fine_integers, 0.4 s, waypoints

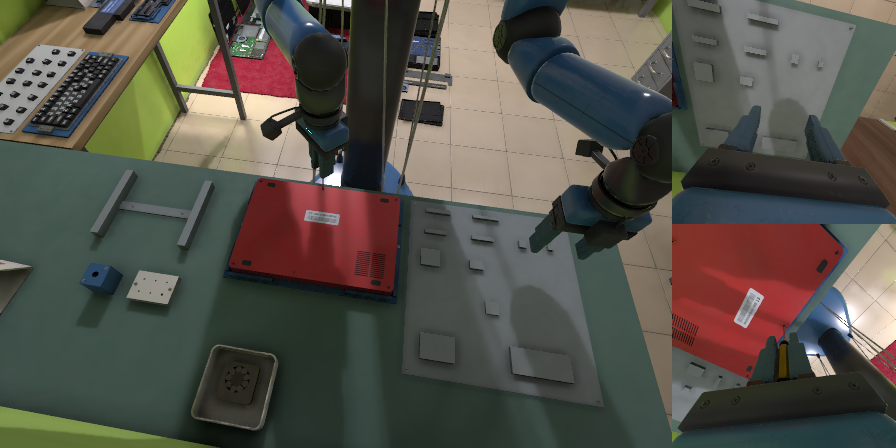R 346 -74 101, 0 0 -100, -71 -70 0, 18. L 472 337 136, 0 1 -100, 0 100 1, 63. Base. Camera 789 14 633, -51 -7 -86, -16 99 2
34573,-7359,10071,28984,-12064,-13,1758,47246,33652,13598,27,31376,84,6287,0,0,0

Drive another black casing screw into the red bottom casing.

34602,-7339,9853,20756,-23544,-17,47,47301,33657,13582,28,31379,83,6287,15,1,0
